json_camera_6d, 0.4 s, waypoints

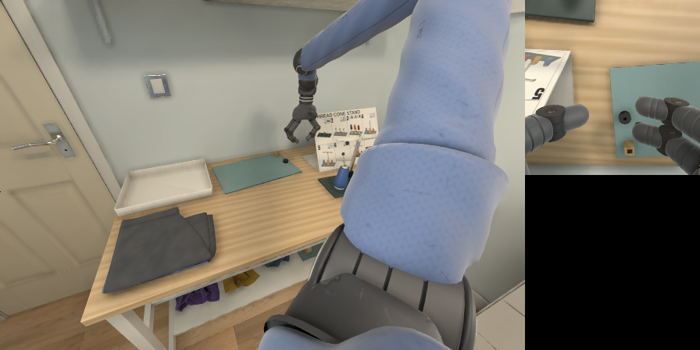R 190 -169 928, 1 83 56, -95 18 -25, 46, tips 0 -36 161, 15 32 160, -15 32 160. Base. Head -52 33. Camera 1324, 0 -83 -55
{"arm": {"position": [0.190, -0.169, 0.928], "rotation": [0.313, 0.530, -0.788, -0.950, 0.183, -0.254], "gripper": 0.046, "thumb": [0.000, -0.036, 0.161], "index": [0.015, 0.032, 0.160], "middle": [-0.015, 0.032, 0.160]}, "base": [0.000, 0.000, 0.000], "head": [-0.901, 0.580]}

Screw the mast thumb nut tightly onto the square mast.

{"arm": {"position": [0.153, -0.135, 0.987], "rotation": [0.699, 0.399, -0.594, -0.715, 0.393, -0.578], "gripper": 0.043, "thumb": [0.000, -0.033, 0.158], "index": [0.015, 0.031, 0.160], "middle": [-0.015, 0.031, 0.160]}, "base": [0.000, 0.000, -0.001], "head": [-0.898, 0.580]}
